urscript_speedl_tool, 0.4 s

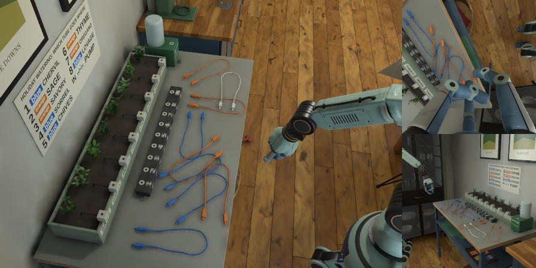R 238 1018 750, -25 95 19, 35 27 -90, 24, tips 0 26 109, 15 9 147, -15 9 147. Base. Camera 2072, 0 77 64, 100 -1 0

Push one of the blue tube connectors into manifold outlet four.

speedl(in_tool([-0.240, 0.052, 0.106, 0.12, -0.19, -0.57]), a=5)
rq_move(212)
set_thumb([0.000, 0.000, 0.000])
set_index([0.000, 0.000, 0.000])
set_middle([0.000, 0.000, 0.000])
set_base([0.000, 0.000, 0.000])
